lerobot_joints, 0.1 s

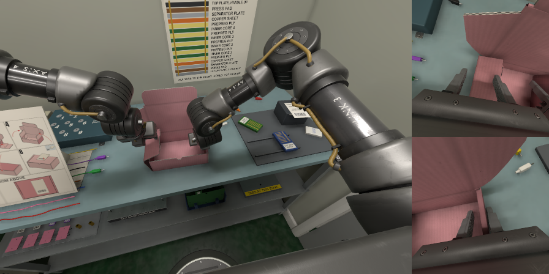R joints 105 3 -125 108 -61 -33 12, 579 -74 33, 62 0 -79, 3 -100 2, 30. L joints 113 17 -117 118 -68 -21 11, 557 139 108, 53 1 -85, 3 -100 0, 59. Torso joints 703. Base. Head -10 47. Camera 126 -13 538, 67 -12 -73, -17 -98 0
{"right_j1.pos": 105.1, "right_j2.pos": 3.1, "right_j3.pos": -125.2, "right_j4.pos": 108.0, "right_j5.pos": -61.4, "right_j6.pos": -32.7, "right_j7.pos": 11.8, "right_grip.pos": 27, "left_j1.pos": 112.8, "left_j2.pos": 16.7, "left_j3.pos": -116.5, "left_j4.pos": 118.1, "left_j5.pos": -68.5, "left_j6.pos": -21.0, "left_j7.pos": 10.9, "left_grip.pos": 54, "t1.pos": 702.5, "forward.pos": 0.0, "left.pos": 0.0, "turn_left.pos": 0.0, "pan.pos": -10.0, "tilt.pos": 47.0}

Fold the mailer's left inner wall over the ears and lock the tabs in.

{"right_j1.pos": 104.0, "right_j2.pos": 2.3, "right_j3.pos": -126.1, "right_j4.pos": 107.5, "right_j5.pos": -61.5, "right_j6.pos": -35.4, "right_j7.pos": 13.0, "right_grip.pos": 27, "left_j1.pos": 110.5, "left_j2.pos": 14.5, "left_j3.pos": -117.4, "left_j4.pos": 116.8, "left_j5.pos": -68.4, "left_j6.pos": -24.2, "left_j7.pos": 12.0, "left_grip.pos": 54, "t1.pos": 701.8, "forward.pos": 0.0, "left.pos": 0.0, "turn_left.pos": 0.0, "pan.pos": -10.0, "tilt.pos": 47.0}
